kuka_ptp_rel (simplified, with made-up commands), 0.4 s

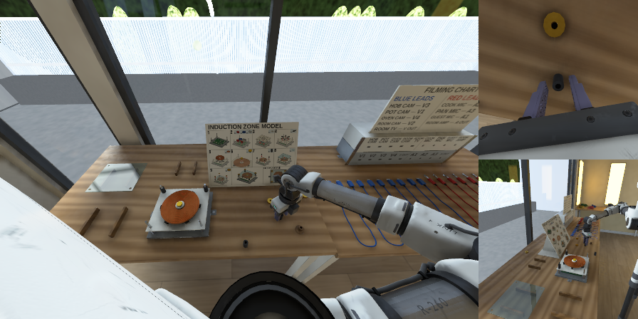R joints 59 99 -105 129 -92 73 12, 607 23 29, -1 0 -100, 84 -54 -1, 36. Torso joints 671. Base. Camera 245 36 629, 66 32 -68, 44 -90 0

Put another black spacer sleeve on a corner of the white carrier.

PTP_REL {A1 -0.35, A2 -0.51, A3 -0.90, A4 -0.36, A5 -0.81, A6 -0.37, A7 0.08}
GRIP(0.1)
